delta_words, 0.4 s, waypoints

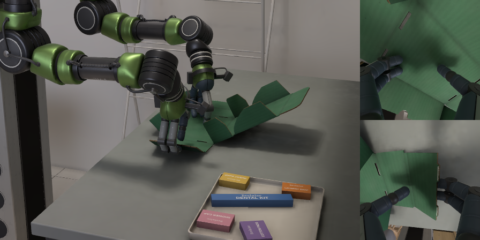R 2 536 1273, 8 99 15, -33 17 -93, 34, tips 0 -26 130, 12 25 131, -12 25 131. L 69 544 1486, 2 100 -2, 24 -2 -97, 62, tips 0 40 139, 12 -38 140, -12 -39 140. Base. Camera 558, 1 35 94, 100 -2 0

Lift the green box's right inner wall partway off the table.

R right 22 up 55 away 54 tipleft 1t500500500i500499500m500500500 L left 1 down 11 tipnear 1 cw 1 close 1t500500500i500500501m500502502 B500500500
